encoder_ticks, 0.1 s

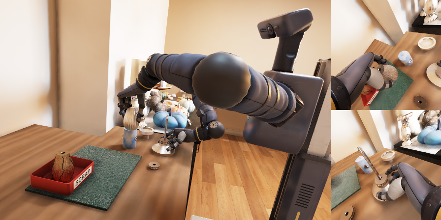R joints 83 -5 -119 116 -164 103 11, 428 124 28, 53 64 -56, 77 -63 0, 41, tips 18 8 125, 17 85 126, 6 44 67, -10 41 60, -22 40 54. L joints 121 67 -114 118 78 -60 43, 517 266 171, 0 0 -100, -98 21 0, 47, tips 15 -15 124, 24 -77 125, 6 -77 125, -10 -43 56, -22 -42 51. Torso joints 597. Camera 154 874 397, 35 -90 -26, -91 -39 11
2993,1995,690,3367,182,3218,2169,41,18,8,125,17,85,126,6,44,67,-10,41,60,-22,40,54,3430,2810,750,3391,2941,1363,2539,47,15,-15,124,24,-77,125,6,-77,125,-10,-43,56,-22,-42,51,597

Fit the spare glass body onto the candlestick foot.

2990,1996,688,3363,185,3211,2168,26,14,14,124,15,78,126,6,44,67,-10,41,60,-21,40,54,3452,2794,792,3406,3033,1349,2453,32,16,-35,121,23,-67,124,6,-67,123,-10,-43,56,-22,-41,51,597
